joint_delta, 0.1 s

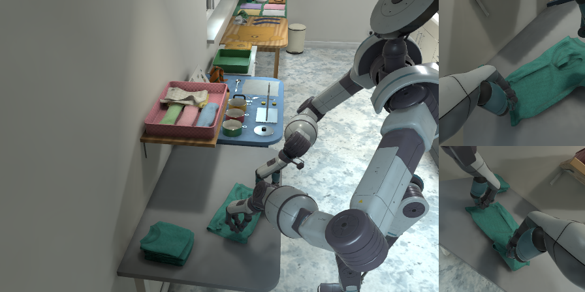R joints 45 31 -73 127 6 -90 70, 450 43 835, -3 2 -100, 99 14 -2, 0, tips 20 47 154, 30 63 155, 5 61 155. L joints 67 63 -92 118 23 -48 64, 548 228 793, -3 2 -100, -96 29 3, 0, tips 20 -53 152, 31 -64 154, 5 -63 154. Torso joints 537. Base. Camera 456 1285 1892, 13 -82 -56, -99 -15 -1

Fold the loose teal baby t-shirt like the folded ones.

R510505511495522510486500t505536485i499476489m502489494 L506496501496514499492500t501499500i499501500m501500500 B500500500
